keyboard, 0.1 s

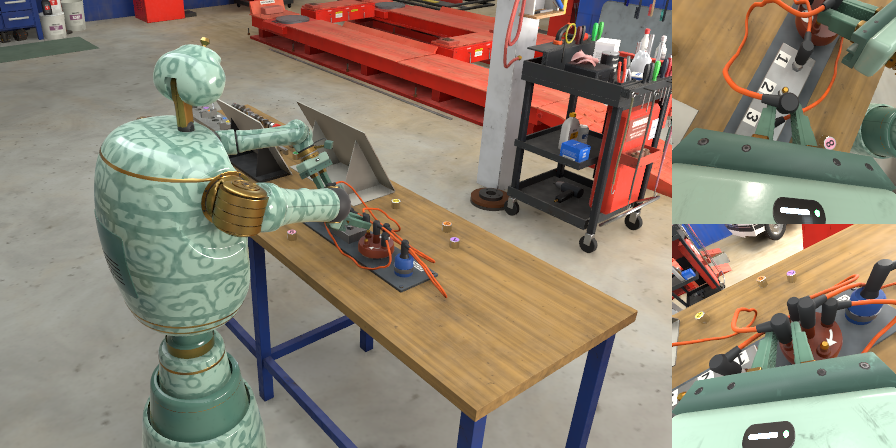R 87 937 1704, 88 42 21, 23 0 -97, 21. L -26 908 1859, 46 82 -36, -62 1 -78, 21. Base. Camera 1038, 0 48 88, 100 0 0

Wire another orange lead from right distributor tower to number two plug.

R> d2 f5 x21 L> x21
